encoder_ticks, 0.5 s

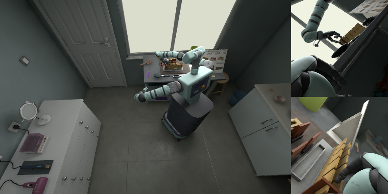R joints 109 6 -125 26 -118 149 -83, 573 -104 871, -5 -12 -99, -59 -80 13, 12, tips 13 22 104, 13 57 105, 6 36 61. L joints 43 71 -80 76 -137 -67 -134, 463 296 706, 35 -60 -71, -24 68 -69, 18, tips 13 -24 105, 18 -55 105, 3 -55 106. Torso joints 181. Base. Camera -398 812 1996, 49 -28 -82, -54 -84 -4
3286,2120,625,2348,710,3741,1109,12,13,22,104,13,57,105,6,36,61,2537,2855,1137,2912,489,1284,520,18,13,-24,105,18,-55,105,3,-55,106,181,0,0,2048

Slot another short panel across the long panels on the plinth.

3347,2224,716,2545,647,3673,1132,12,13,22,104,13,56,105,6,37,62,2537,2855,1136,2911,489,1285,520,18,13,-24,105,18,-55,105,3,-55,106,181,0,0,2048
